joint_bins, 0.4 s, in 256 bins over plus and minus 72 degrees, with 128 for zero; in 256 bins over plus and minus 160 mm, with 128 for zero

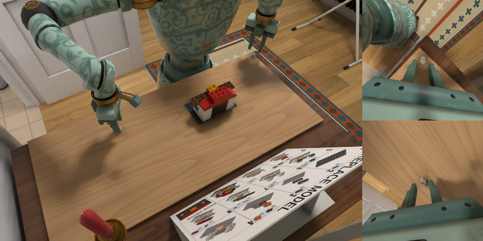R joints 108 95 -96 116 -126 106 -74, 403 -495 841, -1 1 -100, 88 -48 -1, 30. L joints 118 36 -109 146 111 -88 76, 326 114 843, 1 0 -100, 86 52 0, 30. Torso joints 198. Base. Camera 872 -528 1470, -50 28 -82, 49 87 0

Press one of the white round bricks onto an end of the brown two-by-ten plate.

128 128 128 128 128 128 128 70 120 127 124 126 116 128 130 70 127 128 128 128
